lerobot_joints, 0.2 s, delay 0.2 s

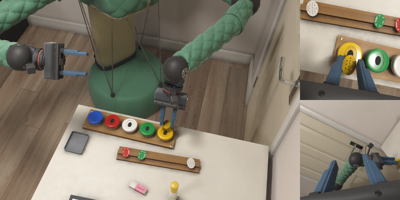R joints -26 71 45 119 140 -34 0, 637 -532 332, 71 70 5, 46 -42 -78, 50. L joints 86 2 -86 80 72 -69 -150, 820 -332 68, 28 -34 -90, -77 -64 0, 27. Torso joints 511. Camera 1371 -811 1101, -51 37 -78, 58 81 1
{"right_j1.pos": -26.2, "right_j2.pos": 71.4, "right_j3.pos": 45.4, "right_j4.pos": 118.7, "right_j5.pos": 140.4, "right_j6.pos": -34.3, "right_j7.pos": 0.0, "right_grip.pos": 45, "left_j1.pos": 85.6, "left_j2.pos": 1.9, "left_j3.pos": -86.2, "left_j4.pos": 79.7, "left_j5.pos": 72.3, "left_j6.pos": -69.3, "left_j7.pos": -150.4, "left_grip.pos": 25, "t1.pos": 510.6}

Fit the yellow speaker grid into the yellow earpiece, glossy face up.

{"right_j1.pos": -26.2, "right_j2.pos": 71.4, "right_j3.pos": 45.5, "right_j4.pos": 118.8, "right_j5.pos": 140.4, "right_j6.pos": -34.2, "right_j7.pos": 0.1, "right_grip.pos": 45, "left_j1.pos": 84.8, "left_j2.pos": -0.1, "left_j3.pos": -86.5, "left_j4.pos": 76.0, "left_j5.pos": 71.9, "left_j6.pos": -68.2, "left_j7.pos": -152.0, "left_grip.pos": 21, "t1.pos": 510.6}
